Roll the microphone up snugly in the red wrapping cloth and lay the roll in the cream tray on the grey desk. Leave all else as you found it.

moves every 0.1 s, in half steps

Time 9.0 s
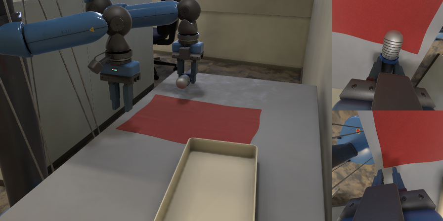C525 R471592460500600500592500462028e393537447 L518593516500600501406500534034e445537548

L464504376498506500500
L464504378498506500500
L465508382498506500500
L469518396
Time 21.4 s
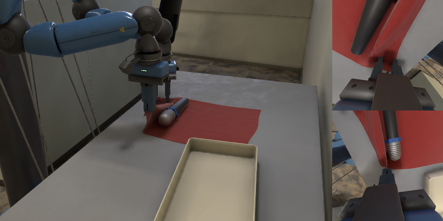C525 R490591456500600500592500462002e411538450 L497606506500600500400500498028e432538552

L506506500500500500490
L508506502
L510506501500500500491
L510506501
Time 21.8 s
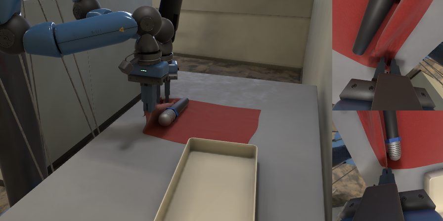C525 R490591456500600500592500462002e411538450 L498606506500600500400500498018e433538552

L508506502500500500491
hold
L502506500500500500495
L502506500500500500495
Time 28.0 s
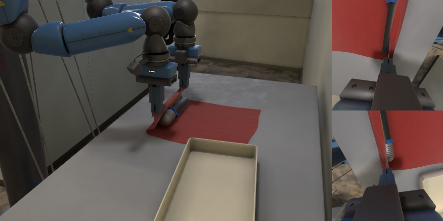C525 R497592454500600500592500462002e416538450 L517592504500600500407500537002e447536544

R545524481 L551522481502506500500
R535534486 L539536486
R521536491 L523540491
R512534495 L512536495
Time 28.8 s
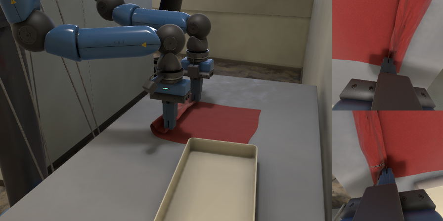C525 R504601451500600500592500462002e424536450 L525602500500600499408500539003e456533539

R498502500 L490474493494500504500
L477466483484500507540
L462468470473500512540
L447478457463500516534
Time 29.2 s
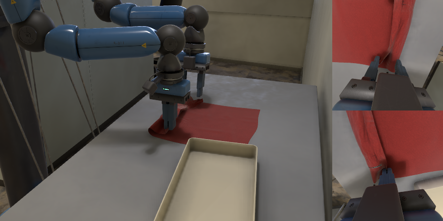C525 R504602451500600500592500462002e424536450 L519596495493599484408500539054e453534542

L449496449465500514500
L457514451475500512500
L472530462486500507500
L485540477
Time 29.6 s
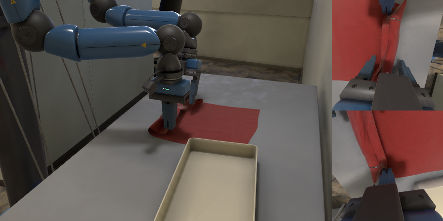C525 R504602451500600500592500462002e424536450 L511600486487594469408500539066e450535543

L495536488
L500524496500500500460
L500512500500500500460
L500504502500500500460
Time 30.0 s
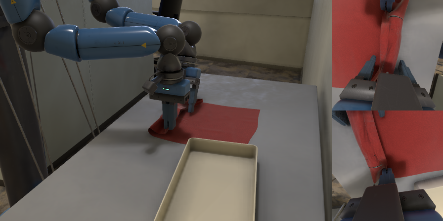C525 R504602451500600500592500462002e424536450 L511604485486594469408499539066e450535542

hold
L500498500500500500460
L500498500500500500460
L500500500500500500490
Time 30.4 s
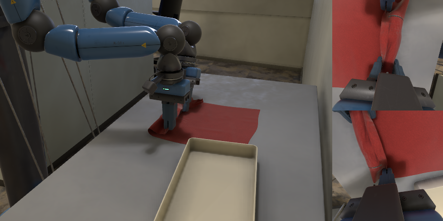C525 R504602451500600500592500462002e424536450 L511604485486594469408499539033e450535542

L500500500500500500490
L500500500500500500490
L500500500500500500490
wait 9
L500502500
hold
hold
R500500500500500500516
hold
hold
hold
hold
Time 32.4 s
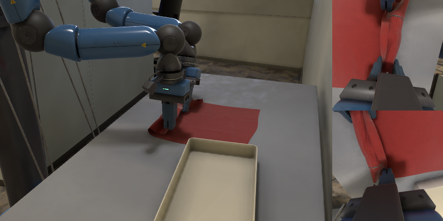C525 R504602451500600500592500462002e424536450 L511604485486594469408499539033e451535542

hold
hold
hold
R502496500
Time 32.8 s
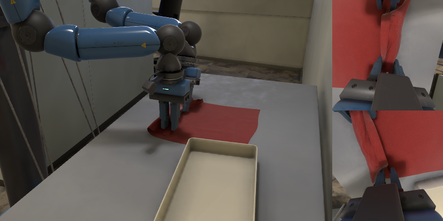C525 R504602451500600500592500462018e424536450 L511604485486594469408499539033e451535542

R500490500 L498500500500500502500
R498478502502500498500 L498498500502500506500
R495460508506500494500 L496496500505500514500
R488450525511498481540 L494492500507500520500
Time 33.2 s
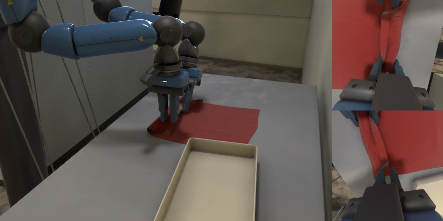C525 R503595453504600503592497462018e422537450 L510604485480594471408492539033e453534541

R477446546520496467500 L492490502509500521500
R472450558521494455500 L492486502511500521500
R474464564517494445500 L490484503509500523500
R484484561504494440500 L490482503509500523500
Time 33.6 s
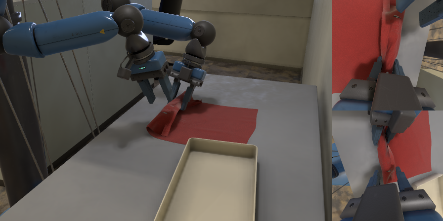C525 R498586465538591516588469464054e399538449 L508602486464591478411473537033e461531537

R497502554490496438500 L492478502509500523500
R507514544482498441500 L494478502509500523500
R512518535481498447500 L496482502507500520500
R516516529481498453500 L498484500505500514500
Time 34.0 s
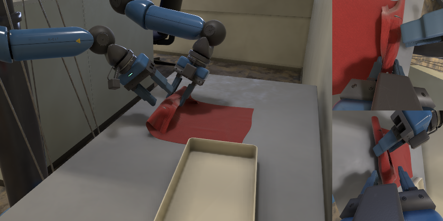C525 R500589474572569506568432472058e384535442 L507598486450585484416458535033e468527533

R517516521483498459500 L498486500503500510500
R519516515486500463500 L496490500502500506500
R523516513488500465500 L498494500500500504500
R523514509488498469500
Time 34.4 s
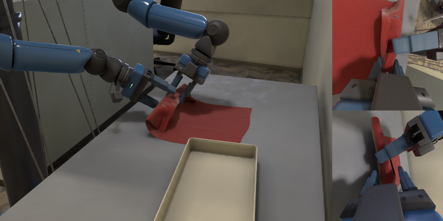C525 R504593477588547500546414480058e387536439 L507596486447583485418454534033e470525532

R522514507488498473500
R516510505491500479460 L500498500500500502500
R506502502497500490460
R500498500500500498460 L498498500
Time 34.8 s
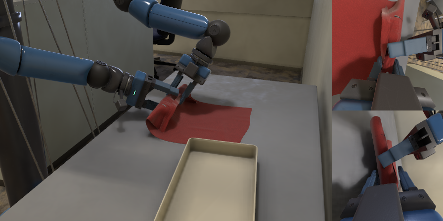C525 R507594478593537498536408485057e392537441 L507596486446583486419453534033e471525532

hold
R500498500500500500460
R500498500500500500490
R500498500500500500490
R500500500500500500490
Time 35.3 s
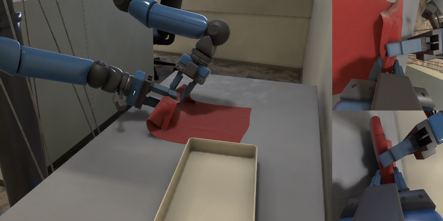C525 R507594478593537498536408485035e392537441 L507596486446583485419453534033e471525532

R500500500502502504500 L500502500500500500525
R500504498507502516500 L498504500
R500506498510500525500 L500506500498500494500
R498508500514500531500 L500508500495500488500
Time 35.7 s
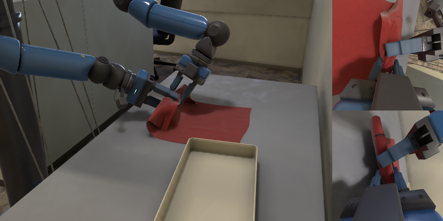C525 R507595477589546500545413481035e391537441 L507597486447584485418454534033e470525532

R496510500514500533500 L500508500493500484500
R498508502514500535500 L502508500491500479500
R496512502517500541500 L502512500486500467500
R496514504521500547500 L502514500483500459500
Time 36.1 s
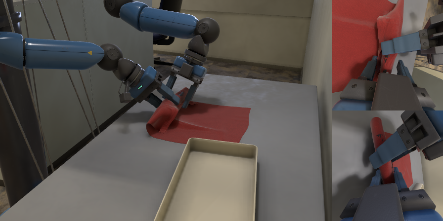C525 R507598477575566505564428473035e393537444 L507598486459589480413468536058e461531537

R494518504523500553500 L504518498479500449500
R494522504526500559500 L506520498474500439500
R494522504526500561500 L504508502472500436500
R492516504526500561500 L502492508472500434500
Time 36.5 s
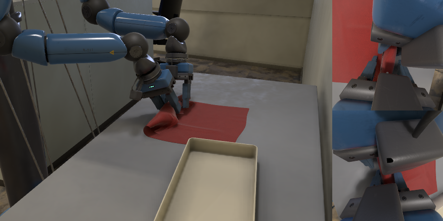C525 R506603478538590521588472463035e406538449 L508602486502592462409518538058e439538549

R492502504526500563500 L500484506472500434500
R488492503526500563500 L500482502472500434500
R492478502524500559500 L506482494472500438500
R494464502521498555500 L511482485474500441500
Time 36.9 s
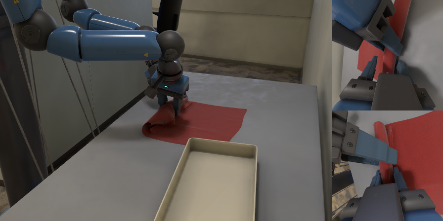C525 R504601479496592539590521462035e428535451 L509598486543571445430565529058e418537562

R496466500519498545500 L509484489479500453500
R498476500514500531500 L504486496486500467460
R498486500507500518500 L502490500493500480460
L500494500498500492460
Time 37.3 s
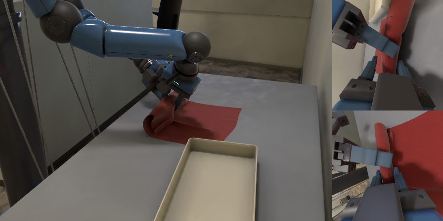C525 R504596479473583549582547466035e441531450 L510595485560551438451584521058e415536565

hold
L498500500500500500460
L500500500498500500490
R500502500498500500523 L500500498498500502490
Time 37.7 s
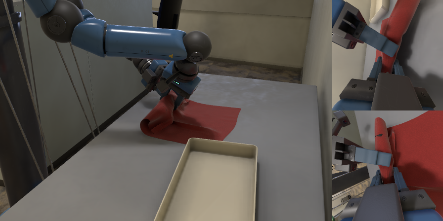C525 R503595479473583549582547466035e441531450 L510595485560550438451585521032e414536565

L500500498502500508490
R498504500 L500502500507500518500
R500508500497500490500 L498508500512500529500
R502514500491500477500 L498512500517500541500
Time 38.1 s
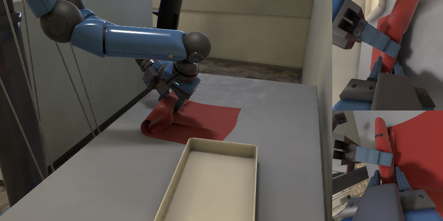C525 R504597479475584547583544466051e440531450 L510596485553561441441576525032e416537564

R502516500483500459500 L496516502521500549500
R504518498477500445500 L494516502523498555500
R504520498474502435500 L494520502524498557500
R504518496472500430500 L494524502524500557500
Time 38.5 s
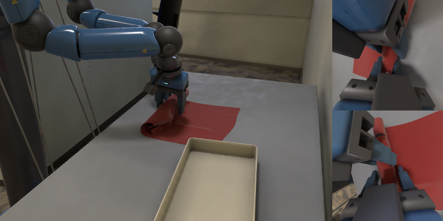C525 R505601479510594533592504461058e420537451 L509601485524585453416543535032e428538555

R500504494469500428500 L492522502524502557500
R494488492469500428500 L492514502523500555500
R492482495472500434500 L494500502521500549500
R496482498476500441500 L494490502519500543500
